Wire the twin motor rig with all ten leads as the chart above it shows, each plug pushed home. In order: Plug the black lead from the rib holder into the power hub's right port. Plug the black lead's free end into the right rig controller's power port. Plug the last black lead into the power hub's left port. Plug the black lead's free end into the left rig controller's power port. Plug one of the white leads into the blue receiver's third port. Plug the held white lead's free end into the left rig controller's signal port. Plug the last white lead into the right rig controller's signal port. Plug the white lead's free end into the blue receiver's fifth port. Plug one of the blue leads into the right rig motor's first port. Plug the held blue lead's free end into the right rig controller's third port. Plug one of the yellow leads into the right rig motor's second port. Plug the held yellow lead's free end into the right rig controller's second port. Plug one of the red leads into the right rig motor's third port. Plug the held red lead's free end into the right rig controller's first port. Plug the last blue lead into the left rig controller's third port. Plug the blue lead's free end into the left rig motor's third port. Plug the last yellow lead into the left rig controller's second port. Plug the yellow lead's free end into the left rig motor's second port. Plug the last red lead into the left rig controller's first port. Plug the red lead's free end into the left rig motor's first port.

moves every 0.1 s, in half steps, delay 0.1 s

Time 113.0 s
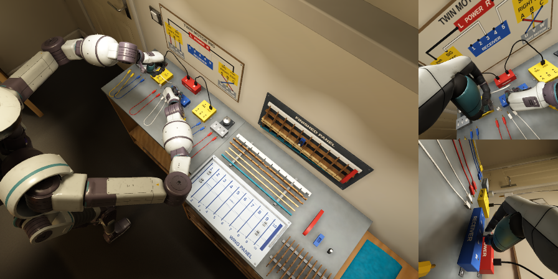C564 R450847492541565564429479567000t516550651i524574655m509556579e463789332 L430798488500600499431499428000t524450634i528435635m509444579e306772505

R501504502
hold
R502504501
hold
hold
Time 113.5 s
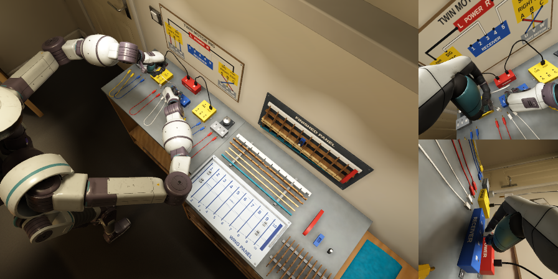C564 R450847493541566563429479568000t515550651i524574655m509556579e463789332 L431798488500600499431499428000t524450634i528435635m509444579e306772505

Rt509526489i506470487
Rt503509497i502489497
Rt500499500i500501500
hold
hold
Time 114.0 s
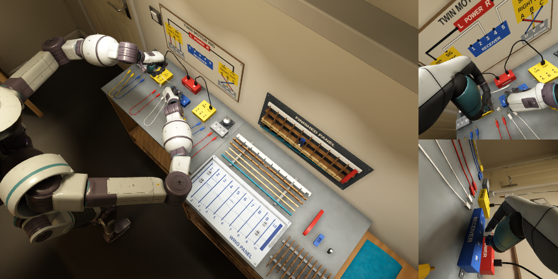C564 R450847492541566563429479568000t515548651i524576655m509556579e463789332 L431798488500600499431499428000t524450634i528435635m509444579e306772505

Rt501499500i500500499
Rt501497500i500502500
Rt502491501i499505500m500499503
Rt504489502i499506500m500500505
Rt504492502i499503500m500499510
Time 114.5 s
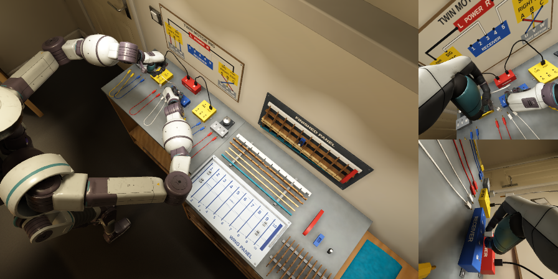C564 R450847493541566563429480568007t517541652i523581655m509555581e463789333 L431798488500600499431499428000t524450634i528435635m509444579e306772505

Rt504496501i500499500
Rm499501505
Rt503499501m499500503 L500502500
Rm500500503
Rt503499501
R497496503501498502500t503499501m500500502
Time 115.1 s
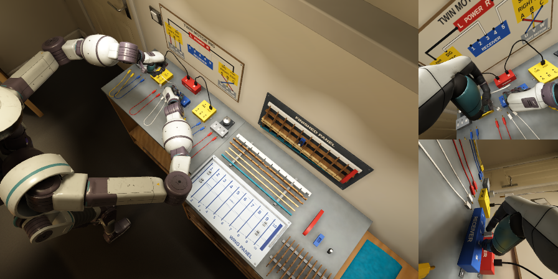C564 R450847493541566563429480568010t520537653i523580655m509554591e463789333 L431798488500600499431499428000t524450634i528435635m509444579e306772505

R493488506501498504500t504499500
R495482506m500500501
R497478503t500500499
R501476502t498500500
R500478500
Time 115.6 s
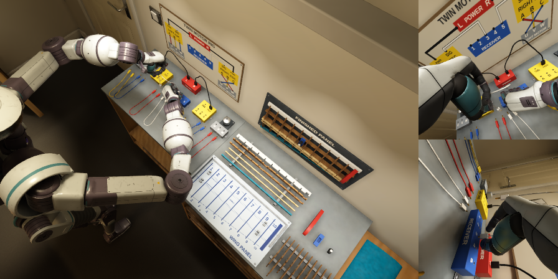C564 R449843494540566564429478567010t523536653i523580655m509554593e464785333 L431798489500600499431499428000t524450634i528435635m509444579e306772505

R500488500
hold
hold
hold
Rt500502500i500498500
R500500500501500502500t500506500i501495500
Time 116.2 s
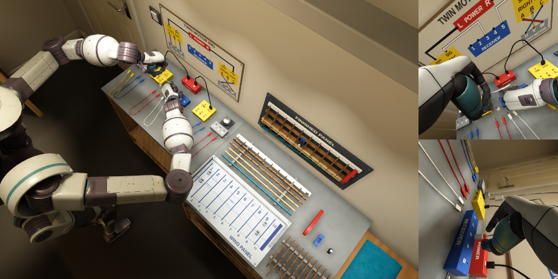C564 R449841494540566564429478567010t521537653i523579655m509554593e464784333 L431798488500600499431499428000t524450634i528435635m509444579e306772505

Ri501495500
Rt500505500i501494500
Rt500505500i500495500
Rt500505500i500495500
R501500498t500505500i501494500
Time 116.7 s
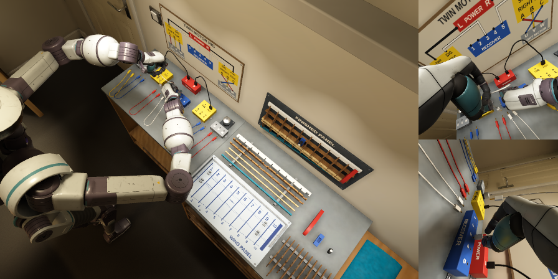C564 R449841494539566564429477567000t522545654i524571655m509554593e464784333 L431798488500600499431499428000t524450634i528435635m509444579e306772505

Rt500505500i501494500
Rt500506500i501494500
R500502500t500506500i501494499
R500508500t500508499i501494498
R500514500t500512497i501490497
